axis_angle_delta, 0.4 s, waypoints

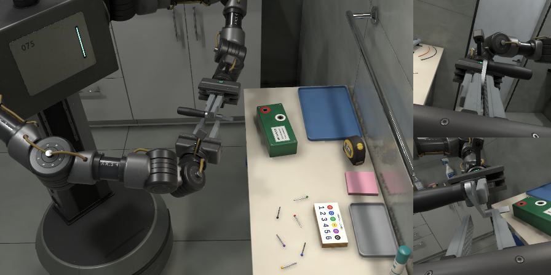R 510 198 147, -51 86 -5, 86 51 -4, 28. L 504 210 182, 51 -86 5, -86 -51 3, 5. Camera 1206 -396 961, -56 47 -68, 69 73 -7

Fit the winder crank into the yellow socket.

right position: -2.1 3.5 -0.2
left position: 0.0 0.0 0.0; gripper: 0.0
